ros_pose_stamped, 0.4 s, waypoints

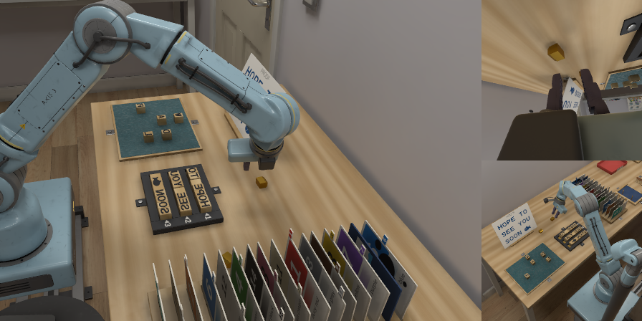R 616 -90 56, 11 43 -89, -98 21 -2, 27. Camera 302 -829 632, 27 77 -58, 95 -30 5
pose: {position: {x: 0.6156, y: -0.0896, z: 0.0558}, orientation: {x: -0.613, y: 0.756, z: 0.138, w: 0.184}}
gripper: {position: 0.0271}

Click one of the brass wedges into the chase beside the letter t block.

pose: {position: {x: 0.6142, y: -0.0808, z: 0.0558}, orientation: {x: -0.873, y: 0.486, z: 0.034, w: 0.032}}
